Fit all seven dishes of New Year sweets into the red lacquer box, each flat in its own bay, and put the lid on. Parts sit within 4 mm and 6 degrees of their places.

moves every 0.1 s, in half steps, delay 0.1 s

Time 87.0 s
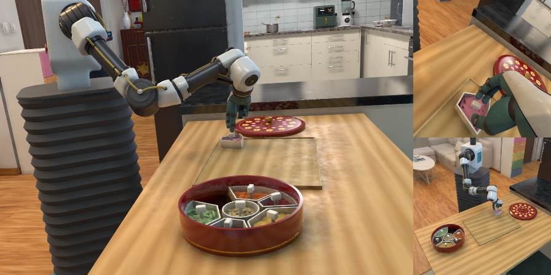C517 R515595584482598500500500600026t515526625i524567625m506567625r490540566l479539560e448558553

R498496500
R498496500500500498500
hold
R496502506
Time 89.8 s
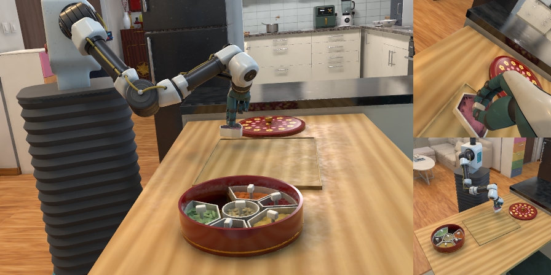C517 R515589586483599500503500600008t515536624i524558625m507558625r490540559l479540553e448559554

R498468502
Rr500501498l500501499
R496496502
hold
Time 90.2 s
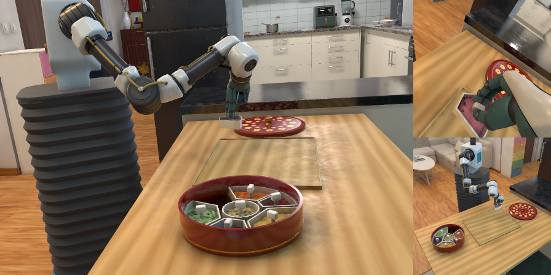C517 R515584586483599500503500600008t515536624i524558625m507558625r490541557l478541552e449556552

R500496498500504500500r499502499l500501499
R514492482500518500500
R528488460500536500500
R540488440500552498500
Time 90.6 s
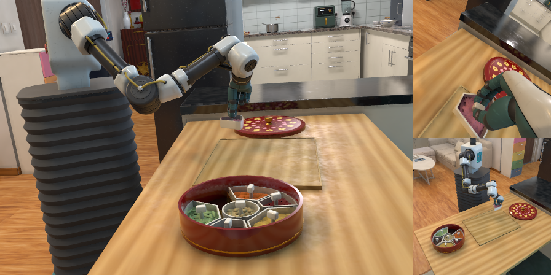C517 R517583584483599502511500599008t515536624i524558625m507558625r490543556l478542551e449556551

R545490428500562498500
R547492422500566498500
R545494418500568498500
R541496416498568498500
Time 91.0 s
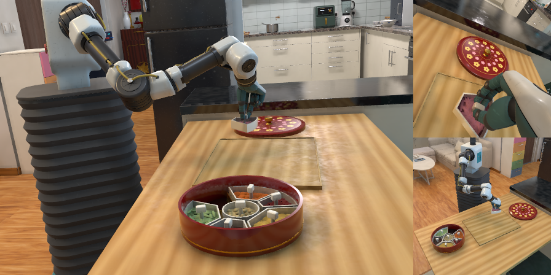C517 R526582569486599509551500586008t515536624i524558625m507558625r490543556l478542551e446550539

R537496414498568498500
R531496414498566498500
R527496410498566500500
R523496408500568500500
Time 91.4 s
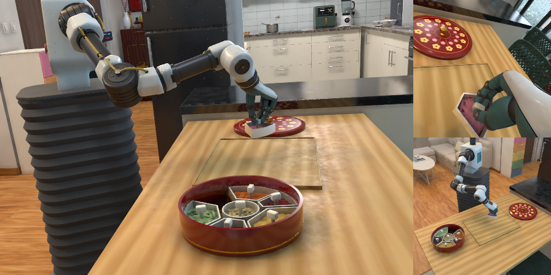C517 R534582552491599514585500553008t515536624i524558625m507558625r490543556l478542551e440544529

R519496410500568498500
R513496410498566498500
R507494410498566500500
R501494412498568500500
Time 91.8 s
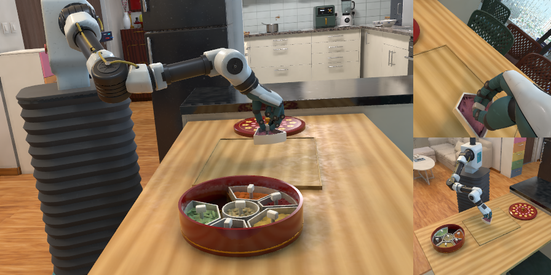C517 R539582532499599516600500508008t515536624i524558625m507558625r490543556l478542551e435539522

R495496414498568500500
R489496414498568500500
R485496416498568500500
R479496420498568500500
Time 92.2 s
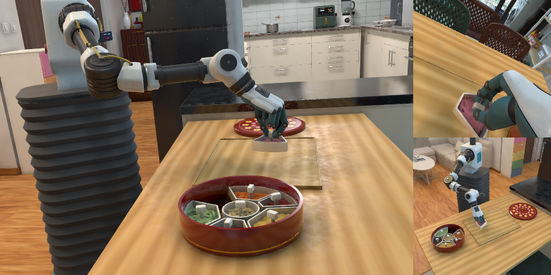C517 R538582514506599514592500462008t515536624i524558625m507558625r490543556l478542551e431535518

R475496424498568500500
R469494428498568500500
R466496432498568500500
R462496438498566500500
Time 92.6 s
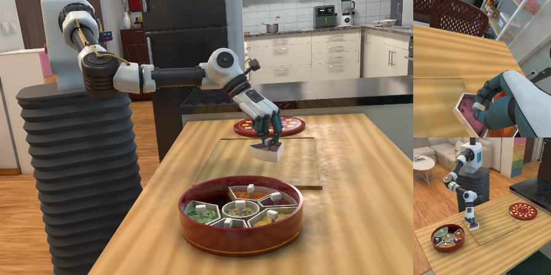C517 R534582498512599510565500424008t515536624i524558625m507558625r490543556l478542551e429534517

R458496440500566500500
R454494446500566500500
R452494450500568500500
R450496454500568502500
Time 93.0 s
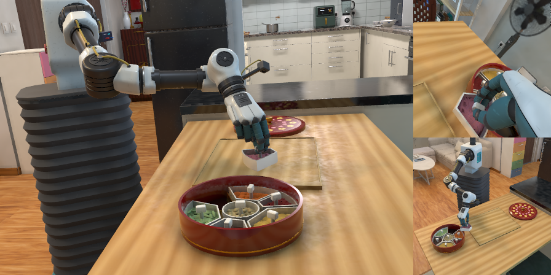C517 R526582486515599503523500403008t515536624i524558625m507558625r490543556l478542551e430534517

R448496458500568502500
R448496464498566502500
R446496468498566502500
R446498472500566502500
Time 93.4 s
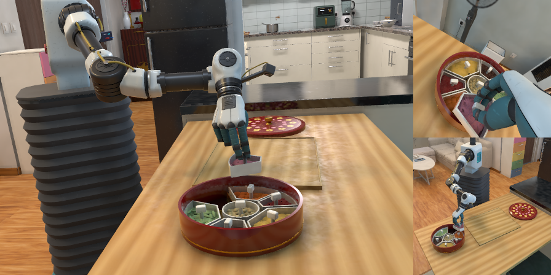C517 R516582477514599496476499403008t515536624i524558625m507558625r490543556l478542551e434538521

R444500474500568500500
R446504478500566500500
R448508480500564502500
R456508484500556502500
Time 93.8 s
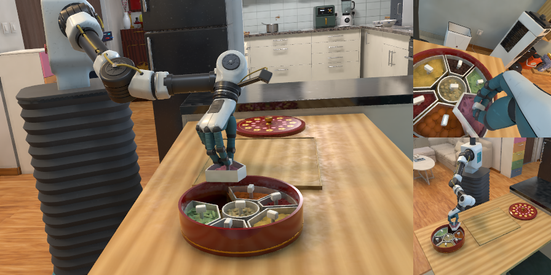C517 R505583471511599491435500424008t515536624i524558625m507558625r490543556l478542551e440540526

R466506492500542500500
R478500496498522500500
R488496502500508500500
hold
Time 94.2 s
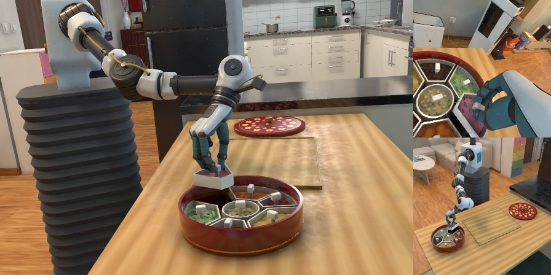C517 R500585469507599488418499443008t515536624i524558625m507558625r490543556l478542551e446539530

R496494504500500500500
hold
hold
R496512502
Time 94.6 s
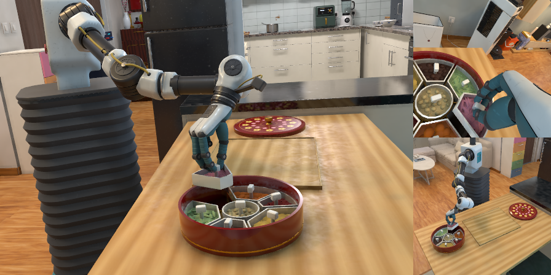C517 R500585469507599488418499443008t515536624i524558625m507558625r490543556l478542551e446539530

R496532502502498502500
R496546504
R498546504
R496536502
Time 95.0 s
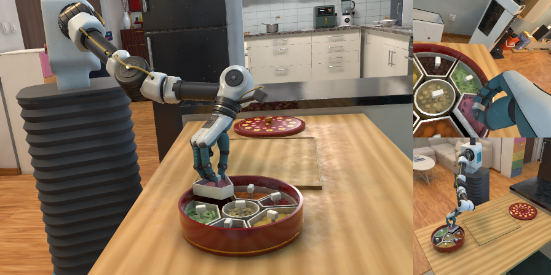C517 R500593469506599490418499443008t515536624i524558625m507558625r490543556l478542551e449540533

R496526502
R494516502
R494514506
R494512504
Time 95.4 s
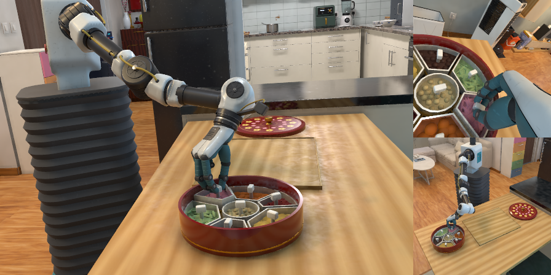C517 R500598469506599490418499443007t515536624i524558625m507558625r490543556l478542551e452541537

R496512502t503516495
R498506502
hold
hold
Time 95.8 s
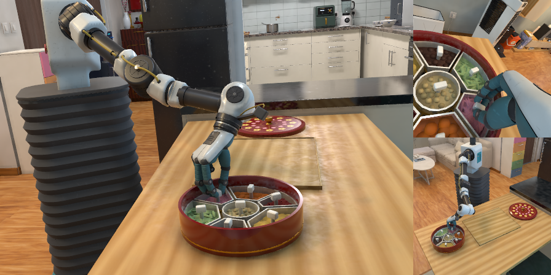C517 R500601469506599490418499443007t515536624i524558625m507558625r490543556l478542551e454541539

hold
R498496502t502512496i499494498m499495498
Rt501504499i500498500m500498500
Rt500499500i500501500m500501500
R498492502t500497500i500503500m500503500
